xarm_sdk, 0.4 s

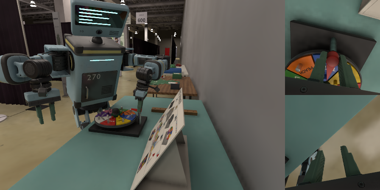R 419 -393 168, 0 0 -100, 13 -99 0, 32. L 465 61 114, -10 -8 -99, 61 -79 0, 23. Base. Camera 1121 -467 433, -74 62 -27, 64 77 0
right.set_servo_cartesian([419.4, -393.0, 168.4, 179.9, -0.2, 7.3])
right.set_gripper_position(251)
left.set_servo_cartesian([464.9, 60.6, 113.5, 179.9, 7.5, 37.4])
left.set_gripper_position(178)
base.move(0.0, 0.0, 0.0)

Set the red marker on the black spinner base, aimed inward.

right.set_servo_cartesian([419.4, -393.2, 168.7, 179.9, -0.2, 7.3])
left.set_servo_cartesian([462.3, 59.0, 111.4, 179.8, 1.6, 37.5])
left.set_gripper_position(9)
base.move(0.0, -0.2, 0.0)
